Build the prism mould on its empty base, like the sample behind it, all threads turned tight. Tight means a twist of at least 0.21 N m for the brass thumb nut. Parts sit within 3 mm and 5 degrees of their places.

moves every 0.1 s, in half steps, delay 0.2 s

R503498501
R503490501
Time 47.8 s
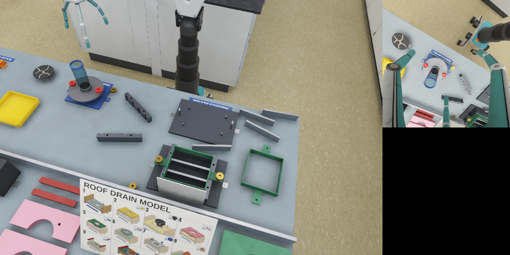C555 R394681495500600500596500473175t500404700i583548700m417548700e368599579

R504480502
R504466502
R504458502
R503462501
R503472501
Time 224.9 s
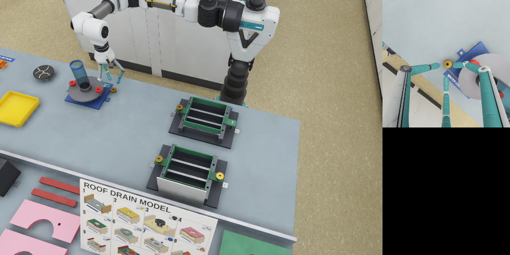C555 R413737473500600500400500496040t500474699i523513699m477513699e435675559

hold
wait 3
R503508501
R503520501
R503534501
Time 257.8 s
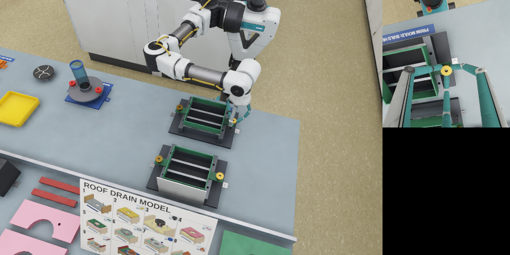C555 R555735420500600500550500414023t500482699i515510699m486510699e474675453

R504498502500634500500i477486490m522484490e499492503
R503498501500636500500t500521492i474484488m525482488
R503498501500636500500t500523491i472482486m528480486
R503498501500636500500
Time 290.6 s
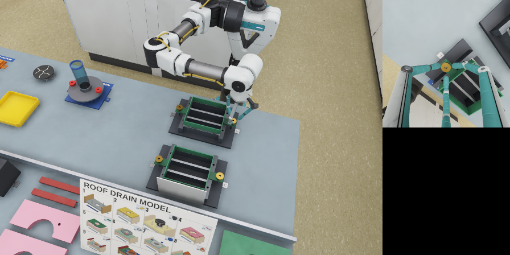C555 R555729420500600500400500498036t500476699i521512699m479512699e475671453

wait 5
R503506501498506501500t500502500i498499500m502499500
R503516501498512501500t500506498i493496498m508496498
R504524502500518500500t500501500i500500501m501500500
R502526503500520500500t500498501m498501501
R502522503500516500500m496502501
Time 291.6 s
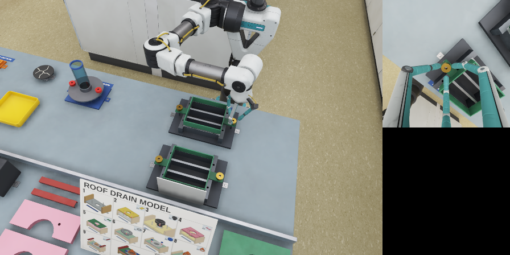C555 R555730420500600500400500501031t500478699i519511699m481511699e475671453

R503514501500510500500
R503506501
hold
hold
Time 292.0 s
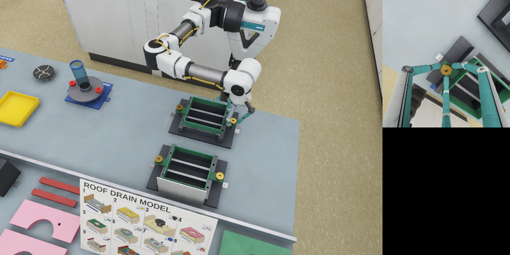C555 R555734420500600500401500511035t500476700i521512700m480512699e474674453

Rt500506499i495497499m504498500
hold
Rt500506500i495497500
Rt500499500i496498500m504497500
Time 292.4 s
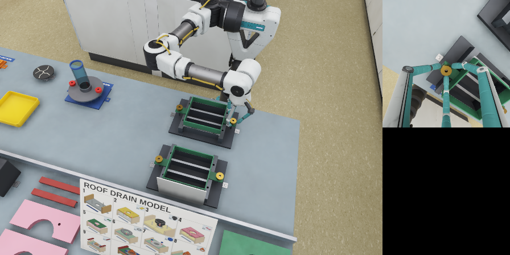C555 R555735420500600500401500512030t500479700i519511699m482511699e474674453

Rt500505498i495497498m506496498
Rt500514494i483490493m517490493
Rt500524491i473484487m527485487
Rt500525491i470483486m530483486
R503496501498508501500
R503496501498520501500t500523492
R503496501500530500500i470483486m528484487
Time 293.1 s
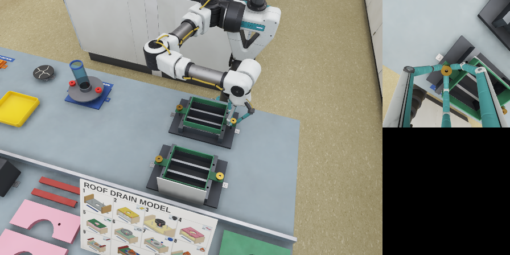C555 R555735420500600500401500513022t500483698i516509699m485509698e474674453

R502496499500536500500
R500496500500538500500
R501496502500538500500t500519494i473488489m523483490
R501496502500536500500t500515495i477493491m517484492
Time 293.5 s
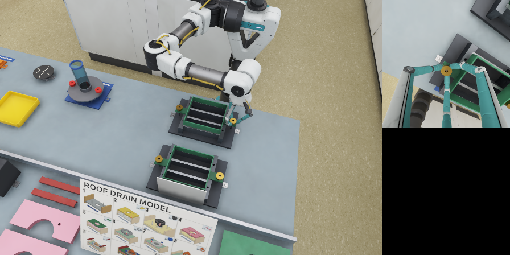C555 R555735420500600500404500529022t500483698i516507699m486511699e474674453

R501496502500536500500i476495491m516483492
R501496502500530500500t500518494i473494490m519480490
Rt500520493i470494488m521477488
Rt500522492i466494487m523474487
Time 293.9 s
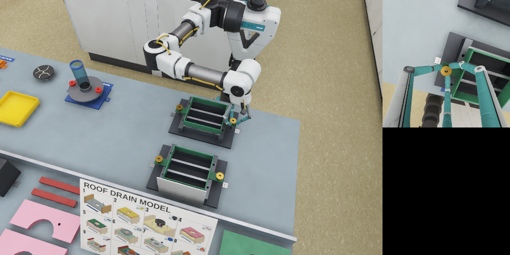C555 R555735420500600500413500550022t500483698i517504698m487513699e474674453

Ri466495487m523473487
Ri465496486
R504496502i465497486m522471486
R504496502498506501500
R504496502498514501500i464498486m521470486
R502496503500520500500
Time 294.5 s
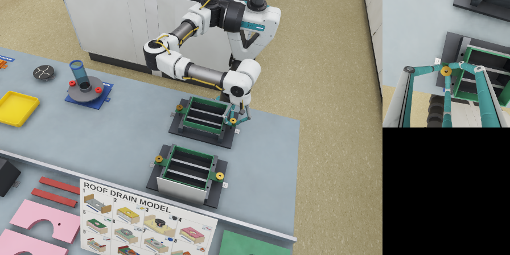C555 R555735420500600500416500554021t500483698i516504698m487513698e474674453

R502496503500524500500i463500486m520468486
R502496503500520500500
Ri463503487m519466486
hold
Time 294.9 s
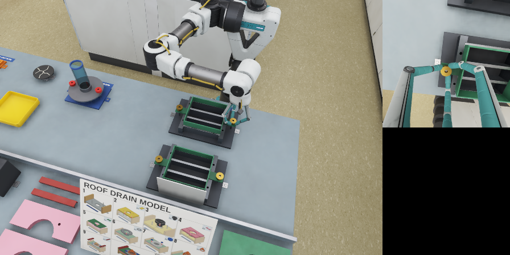C555 R555735420500600500422500562021t500483698i516503698m487513698e474674454

Rt501522493i463505487m518464486
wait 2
Rt500511497i482498495m513484494
Rt500500499i500499500m501500500
Rt500499500i501501500m499500500
Rt500499500i500502500m498500500
Rt500499500i500503500m497500500
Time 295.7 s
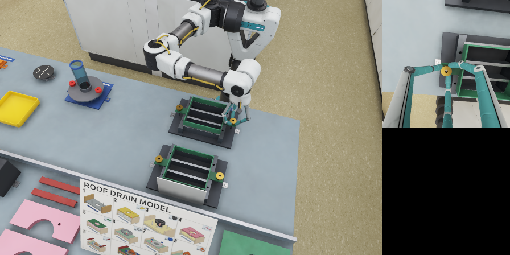C555 R555735420500600500424500565024t500482698i518502699m488515699e474674454

R503498501t500498500i500503500m497501500
Rt500496500i502504500m496502500
Ri502503499
Rt500499500i501502499
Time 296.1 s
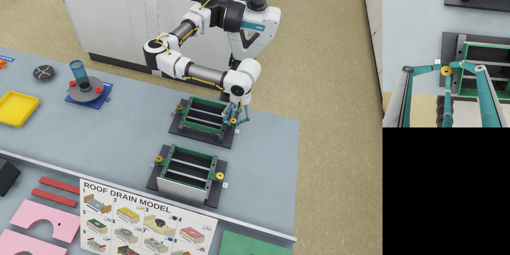C555 R555735420500600500424500565029t500479698i520505699m484515699e474673453

Rt500499500i501503500m498499500
Ri501504501m497497500
Rt500498500i501504501
Rt500498501i501503501m498498501
hold
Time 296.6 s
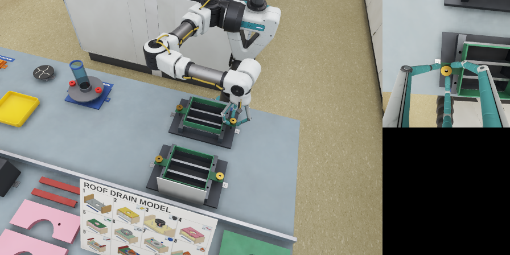C555 R555735420500600500424500565035t500476699i522509699m480515699e474674453

Ri500502500
Ri500501500
R501492502
R501478502m499500500
R503454501
R504428502
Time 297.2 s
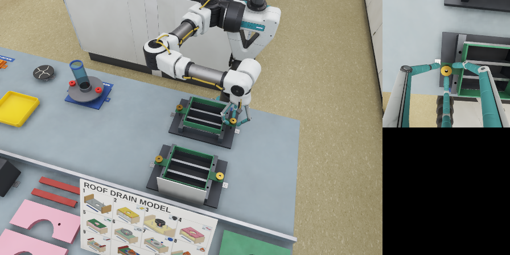C555 R555735420500600500424500565038t500474700i522513699m478513700e474673453

R504406502e505446501
R504396502e505416509
R503398501e505418511
R504414502e506426513
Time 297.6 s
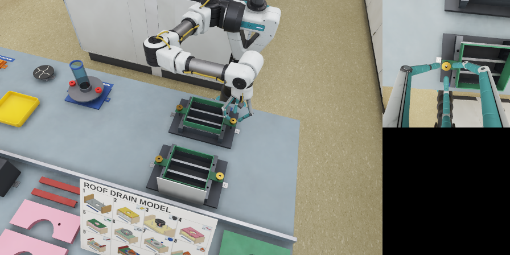C555 R555724420500600500424500565039t500474700i522513699m478513700e475668453

R502438503e506446510
R501462502e502460511
R503480501e500478507
R503490501e499486505
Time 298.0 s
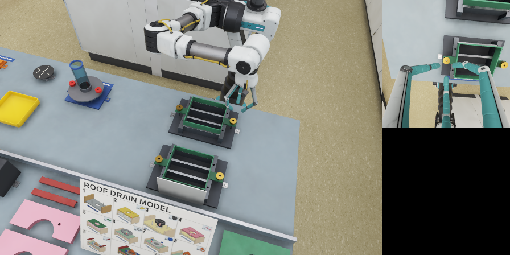C555 R555708420500600500424500565039t500474700i522513699m478513700e476652456

Re498500501
hold
hold
hold
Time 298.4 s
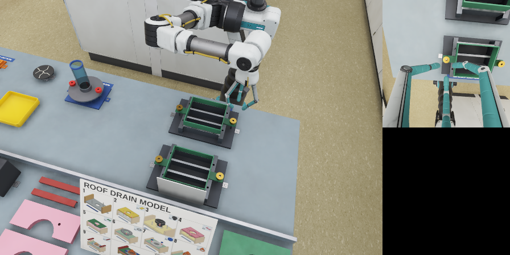C555 R555706420500600500424500565039t500474700i522513699m478513700e476650456

hold
hold
hold
hold
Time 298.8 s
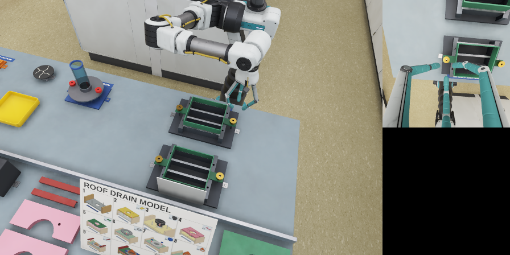C555 R555706420500600500424500565039t500474700i522513699m478513700e476651456

hold
hold
hold
hold
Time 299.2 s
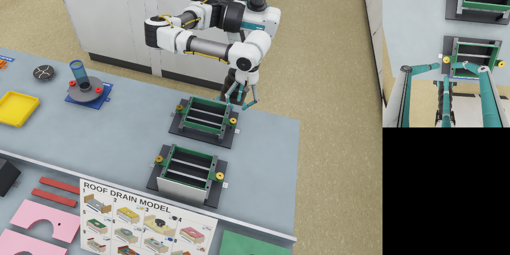C555 R555706420500600500424500565039t500474700i522513699m478513700e476651456

done
